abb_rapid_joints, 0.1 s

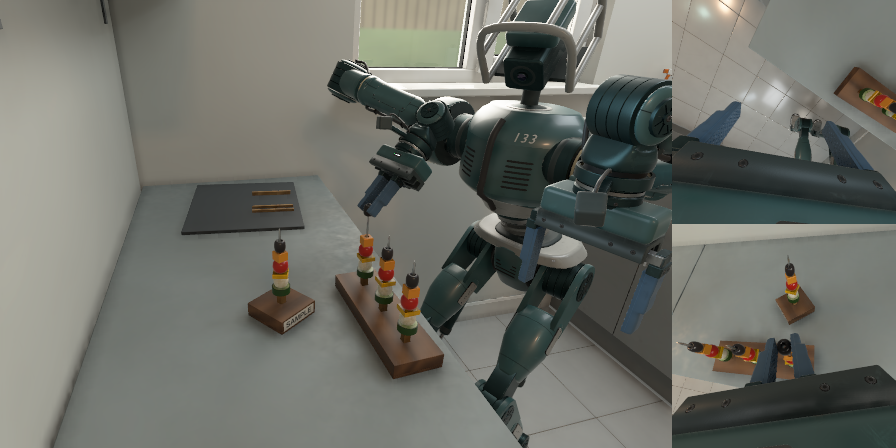R joints 117 17 -99 111 -112 85 98, 489 -10 198, 71 -3 -70, -4 -100 0, 19. L joints 123 50 -108 70 -73 104 -161, 512 381 232, 0 0 -100, 0 -100 0, 110. Torso joints 275. Base. Camera 989 547 508, -55 -72 -42, -80 59 3
T_ROB_R: MoveAbsJ [116.6,17.1,-98.6,110.5,-111.5,85.2,97.7], vmax, fine, tool0;
T_ROB_R: g_MoveTo 19.0;
T_ROB_L: MoveAbsJ [122.7,50.3,-107.6,70.2,-73.5,104.4,-161.2], vmax, fine, tool0;
T_ROB_L: g_MoveTo 110.0;
Set_torso [274.6];
Set_base [0.0,0.0,0.0];

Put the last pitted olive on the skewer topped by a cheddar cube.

T_ROB_R: MoveAbsJ [115.3,17.0,-101.0,111.8,-113.9,83.5,100.4], vmax, fine, tool0;
T_ROB_R: g_MoveTo 16.9;
T_ROB_L: MoveAbsJ [122.7,50.3,-107.6,70.0,-73.4,104.5,-161.3], vmax, fine, tool0;
Set_torso [273.8];
Set_base [-0.1,0.0,0.0];
